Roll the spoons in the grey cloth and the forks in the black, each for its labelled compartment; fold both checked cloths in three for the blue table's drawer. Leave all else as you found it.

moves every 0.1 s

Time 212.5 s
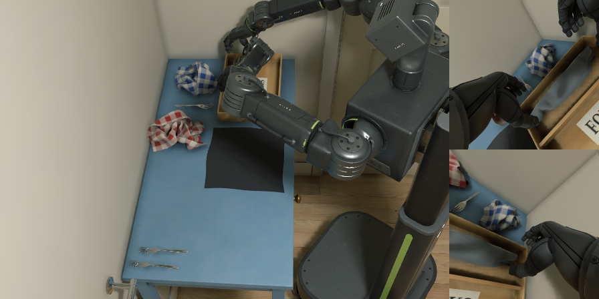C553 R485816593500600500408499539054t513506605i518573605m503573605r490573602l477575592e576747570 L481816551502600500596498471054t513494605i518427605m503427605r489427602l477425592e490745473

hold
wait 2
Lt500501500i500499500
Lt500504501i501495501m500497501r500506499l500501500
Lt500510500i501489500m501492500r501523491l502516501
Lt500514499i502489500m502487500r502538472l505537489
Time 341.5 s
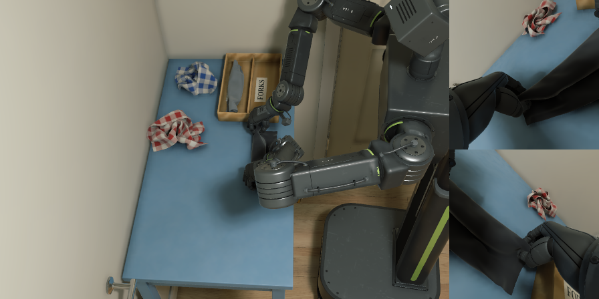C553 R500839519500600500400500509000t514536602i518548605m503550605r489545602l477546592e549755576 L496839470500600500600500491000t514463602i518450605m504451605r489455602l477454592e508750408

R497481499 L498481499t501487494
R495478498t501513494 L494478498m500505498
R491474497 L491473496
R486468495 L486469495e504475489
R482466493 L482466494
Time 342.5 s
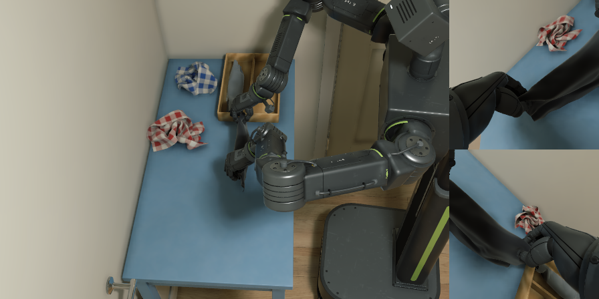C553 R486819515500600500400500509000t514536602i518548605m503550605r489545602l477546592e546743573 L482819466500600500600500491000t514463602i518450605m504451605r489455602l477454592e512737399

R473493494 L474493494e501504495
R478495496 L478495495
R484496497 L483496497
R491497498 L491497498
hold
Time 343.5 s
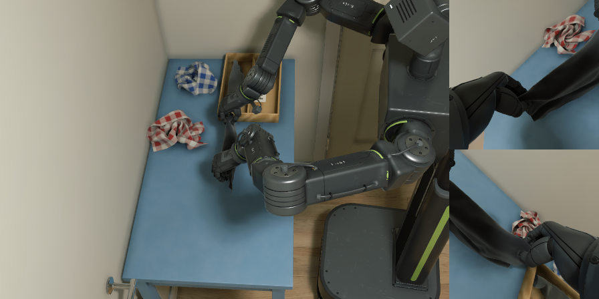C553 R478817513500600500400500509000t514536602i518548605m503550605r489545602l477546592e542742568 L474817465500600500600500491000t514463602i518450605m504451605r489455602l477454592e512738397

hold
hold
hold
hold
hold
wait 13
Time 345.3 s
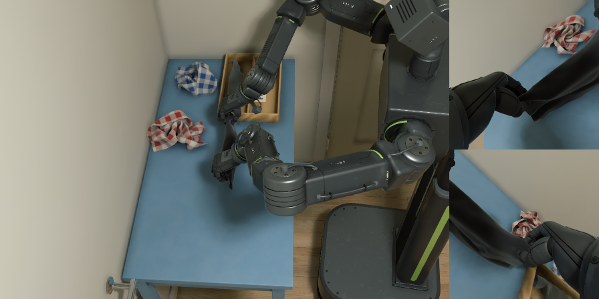C553 R478817514500600500400500509000t514536602i518549605m503550605r489545602l477546592e542742568 L474817465500600500600500491000t514463602i518450605m504451605r489455602l477454592e512738397

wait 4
R501507500 L501508500
R502516500 L501516500
R502526500 L502526500
R503530500 L503529500
R505527499500500501500 L506527500500500501500
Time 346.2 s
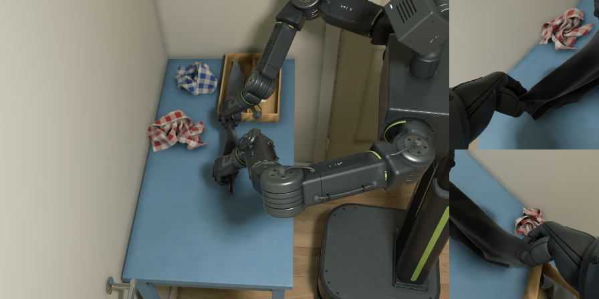C553 R478824513500600500400500509000t514536602i518548605m503550605r489545602l477546592e541747567 L474824465500600500600500491000t514463602i518450605m504451605r489455602l477454592e511742398

R508521499501500502500 L508521499500500502500
R512516499501500503500 L512516499501500503500e500520497
R515513499501500504500 L515513498501500504500e501519495
R518512499500500505500e504512505 L517512498501500505500
R519511498500500505500e504510505 L518511498500500505500
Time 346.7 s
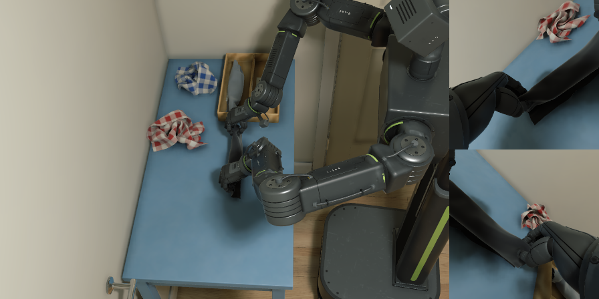C553 R482832513496600501400496509000t514536602i518549605m503550605r489545602l477546592e542753568 L478832464496600501600504491000t514463602i518450605m504451605r489455602l477454592e511750397

R521511498500500505500 L520511498500500505500
R523512498500500505500 L523512499501500505500
R524512498500500505500 L525512498501500505500
R525511498500500505500 L525511498501500505500
R522509498 L522509498500500504500
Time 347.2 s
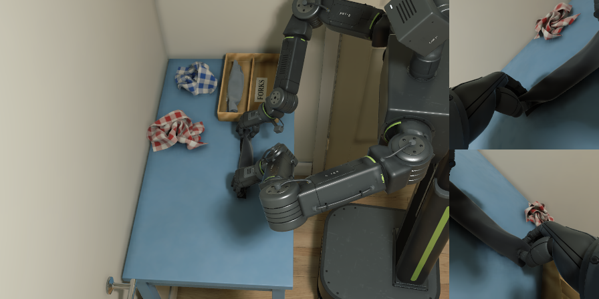C553 R491837512489599501401489509000t514537602i518549605m503550605r489545602l477546592e544758571 L487837464489599501599511491000t514463602i518450605m504451605r489455602l477454592e511756397

R517507498500500503500 L517507498500500503500
R510504499 L510504499
hold
hold
hold
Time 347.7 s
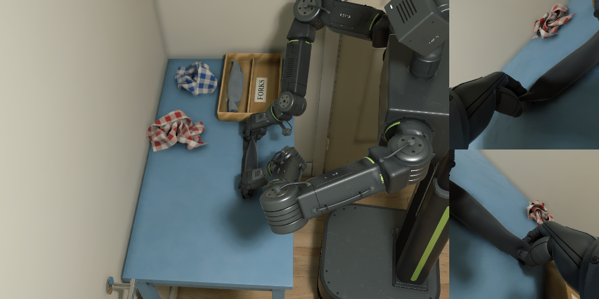C553 R495839512486599501401486509000t514537602i518549605m503550605r489545602l477546592e546760572 L491839463486599501599514491000t514463602i518450605m504451605r489455602l477454592e512759397

Rt501511495
Rt500509497i499492497m500496499 Lt500492497i499509497m500504499r500499500l500499500
Rt500507498m500497499 Lt499503501i499502499m500499500r500495500l500496500
Rt500504499i500495498m500498499r500501500l500501500 Lt498510502i499498500m500497500r500493500l500493500
Rt499496501i500500499m500501500r500505500l500505500 Lt499511502i500497500m500496500r500493500
Rt499491502i500503500m500502500r500507500l500507500 Lt499509502l500495500
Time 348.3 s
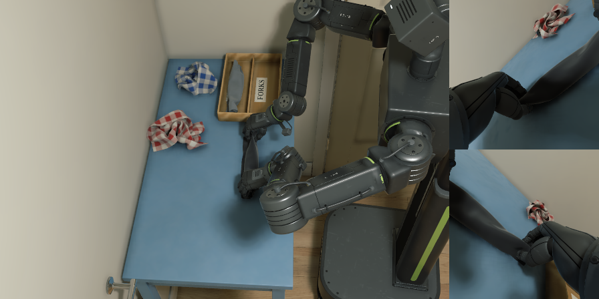C553 R495839512486599501401486509003t513534603i518549604m503550605r489547602l477549592e546760572 L491839463486599501599514491011t513472604i518448605m503448605r489448602l477447592e512759397

Rt499490502i500504501m500503500r500507500l500507500 Lt500504501m500499500
Rm500502500 Lt500501500
Ri500503500m500502500r500503500l500503500 Lt500502500i500497500m500497500r500497500l500497500
Rt500496500i500503500m500503500r500504500l500504500
Ri500503500
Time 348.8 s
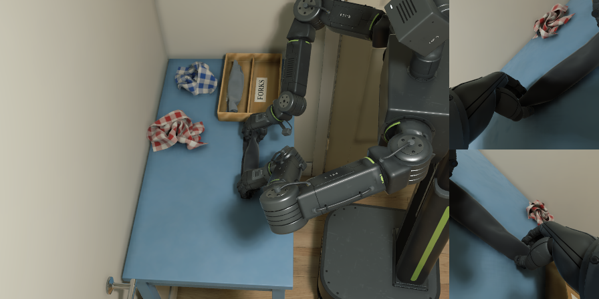C553 R495839512486599501401486509017t512525605i518554605m503554605r489555602l477556592e546760572 L491839463486599501599514491018t513476604i518445605m503445605r489445602l477443592e512759397

hold
Rt500498500i500502500m500502500r500502500l500502500 Lt500503500i500498500m500498500r500497500l500497500
Rt500497500i500504500m500504500r500503500l500503500 Lt500504500i500496500m500497500r500496500l500496500
Li500497500m500497500
hold
Rt500498500i500502500m500502500r500502500l500502500 Lt500502500i500498500m500498500r500498500l500498500
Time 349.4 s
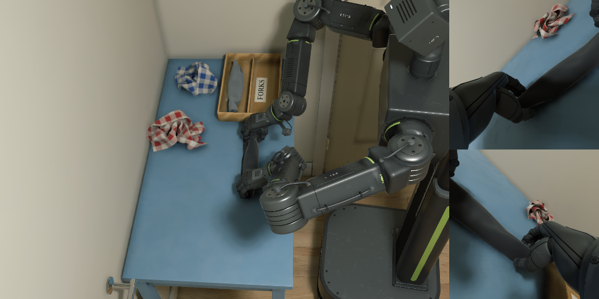C553 R495839512486599501401486509026t512521604i518559605m503559605r489559602l477560592e546760572 L491839463486599501599514491026t512480605i518441605m503442605r489441602l477439592e512759397

R501499500t500496500i500503500m500503500r500503500l500503500 L501499500t500503500i500497500m500497500r500497500l500497500
R500498500501500499500t500497500i500502500m500502500r500502500 L500498500500500499500i500498500m500498500r500498500
R500497500500500498500t500495500i500504500m500504500r500505500l500505500 L500497501500500498500t500505500i500496500m500495500r500496500l500496500
R499496499500500497500t500498500i500502500m500502500r500502500l500502500 L499496501500500497500t500503500i500498500m500498500r501498500l500498500
R499495499500500497500t501494500i500505500m500506500r500506500l500506499 L499495501500500497500t500506500i500494500m500494500r501495500l500495499
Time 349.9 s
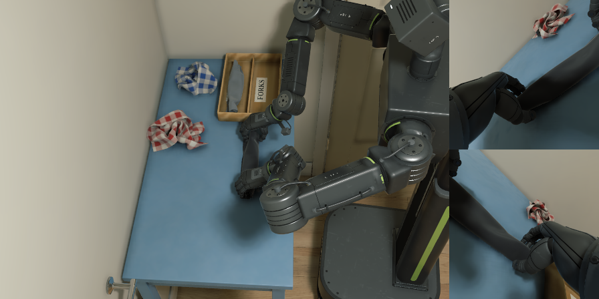C553 R495839512488599501401488509034t512516604i518563605m503563605r489564602l477565592e545759572 L491838464488599501599512491035t512484604i518437605m503437605r489436602l477435592e512758397

R498495498500500497500t501498500i500502500m500502500r500502500l500502499 L499495502499500497500t500502500i500498500m500498500r500498500l500498499
R498494498500500497500t500493500i500506500m500506500r500506500l500506500 L498495502499500497500t500506500i500494500m500494500r500494500l500495500
R497495498499500496500t500498500i500502500m500501500r500501500l500501500 L498495503499500496500t500502500i500498500m500498500r500498500l500498500
R498495499499500496500t500493500i500507500m500507500r500507500l500506500 L498495503500500496500t500507500i500493500m500494500r500493500l500493500
R498496498500500496500t500498500i500502500m500502500r500502500l501501500 L498495503500500496500t500502500i500498500m500499500r500498500l500498500
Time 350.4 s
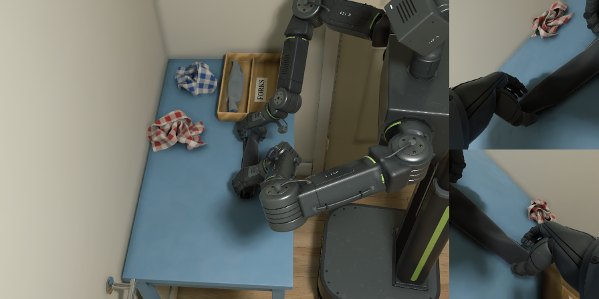C553 R494837511493600500401493509046t513510605i518568605m503568605r489569602l476570592e544757571 L490837464493600500599507491046t512490605i518431605m503431605r490431602l477429592e511756397

R498495498500500497500t500493500i500507500m500507500r500507500l500507499 L498496503500500497500t501507500i500494500m500494500r500493500l500494499
R497496497500500497500t500498500i500502500m500502500r501502500l500502500 L498496504500500497500t501502500i500499500m500498500r500499500l500499500
R497496498500500497500t500493500i500507500m500507500r501507500l500504499 L498496504500500497500t500507500i500493500m500493500r500494500l501496499e498494506
R497497498500500497500t500497500i500502500m500502500r500502500 L499496505500500497500t500502500i500498500m500498500r500498500l500499500
R498497498500500497500t500493500i500507500m500507500r500507500l500506498 L499497504500500497500t500507500i500493500m500493500r500493500l500494498
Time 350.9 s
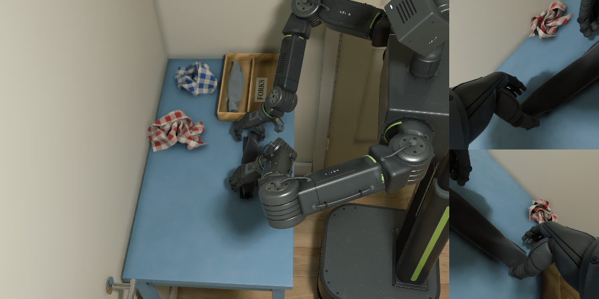C553 R493835510498600500400498509061t512503605i518576606m503576605r490576602l477576591e543755570 L489835466498600501600502491060t512497605i518424605m503425605r490424602l477424591e511753398

Rt500495500l500505498
Lt500505500m500495500
Lr500498500
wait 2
R501503500 L501502500
R501506500 L501506500
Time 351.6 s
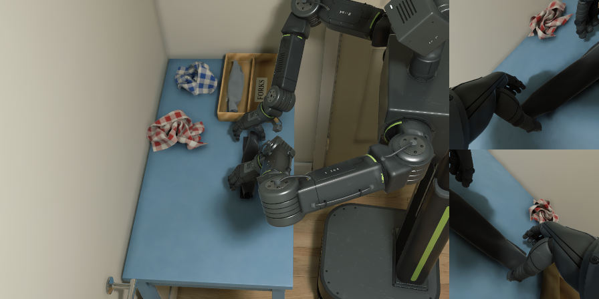C553 R492835510500600500400500509070t512498605i518581606m503581605r490581602l477581589e543754569 L489835467500600500600500491070t512502605i518420605m503419605r489419602l477419589e511753399

R501512500 L501512500
R501515500 L501515501
R501515500 L501515501
R501512500 L501512501
R501507500 L501507500
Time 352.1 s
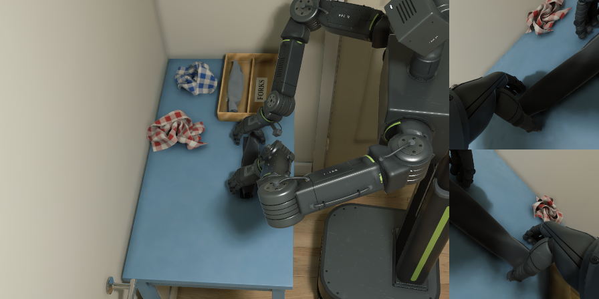C553 R492841510500600500400500509070t512498605i518581606m503581605r490581602l477581589e542758568 L488841467500600500600500491070t513502605i518420605m503419605r489419602l477419589e511757400

hold
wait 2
Rt500502500i500498500m500497501r500497500 Lt500498500i500502500m500503500r500502500l500502501
Rt500504500i500499500m500498500l500498501 Lt500496500i499503500m500501500
Rt501513501i500494501m500496501r500498500 Lt500487501i499507501m500504500r500502500
Rt501521500i500490501m500493500 L501501500t501479500i499511501m500507500
